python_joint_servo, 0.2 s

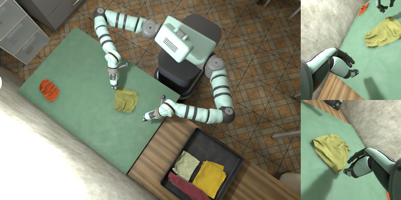R joints 103 96 -64 128 97 -65 59, 565 -216 61, 6 3 -100, 90 43 7, 11, tips 13 27 104, 17 58 105, 3 42 105. L joints 125 68 -81 109 100 -64 56, 619 70 87, 5 -4 -100, -80 60 -6, 17, tips 13 -24 104, 18 -55 105, 3 -53 105. Torso joints 38. Base. Camera 761 195 1245, -20 -15 -97, -57 82 -1
right.servo_j([1.794, 1.672, -1.114, 2.237, 1.689, -1.142, 1.027])
right.gripper.move(0.011)
right.move_thumb(0.013, 0.027, 0.104)
right.move_index(0.017, 0.058, 0.105)
right.move_middle(0.003, 0.042, 0.105)
left.servo_j([2.176, 1.193, -1.410, 1.906, 1.749, -1.124, 0.985])
left.gripper.move(0.017)
left.move_thumb(0.013, -0.024, 0.104)
left.move_index(0.018, -0.055, 0.105)
left.move_middle(0.003, -0.053, 0.105)
torso.move(0.038)
base.move(0.000, 0.000, 0.000)

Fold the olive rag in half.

right.servo_j([1.836, 1.642, -1.156, 2.194, 1.698, -1.119, 0.980])
right.gripper.move(0.004)
right.move_thumb(0.013, 0.032, 0.104)
right.move_index(0.017, 0.053, 0.105)
left.servo_j([2.154, 1.136, -1.385, 1.855, 1.777, -1.089, 0.868])
left.gripper.move(0.009)
left.move_thumb(0.013, -0.028, 0.104)
left.move_index(0.018, -0.051, 0.105)
left.move_middle(0.003, -0.047, 0.106)
